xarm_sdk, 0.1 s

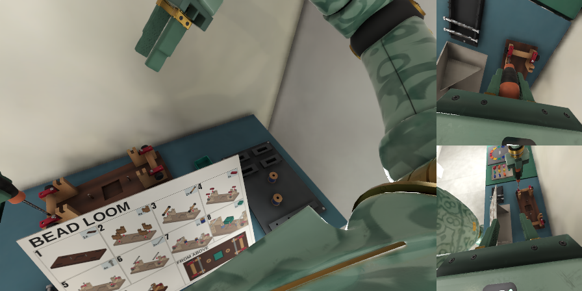R 415 -99 468, 0 71 -70, 100 0 0, 44. L 490 251 245, 0 0 -100, 100 3 0, 29. Base. Head -31 50. Camera 107 -39 606, 55 -32 -77, -51 -86 0
right.set_servo_cartesian([414.6, -99.3, 468.0, -179.8, -45.5, 89.8])
right.set_gripper_position(340)
left.set_servo_cartesian([490.1, 251.0, 244.6, -179.9, -0.1, 91.8])
left.set_gripper_position(224)
base.move(0.0, 0.0, 0.0)
head.move(-30.7, 50.5)

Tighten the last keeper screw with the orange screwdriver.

right.set_servo_cartesian([414.5, -99.5, 468.0, -179.8, -45.5, 89.8])
left.set_servo_cartesian([490.4, 251.2, 244.3, -179.9, -0.1, 91.8])
left.set_gripper_position(145)
base.move(-0.1, 0.0, 0.0)
head.move(-30.8, 50.4)
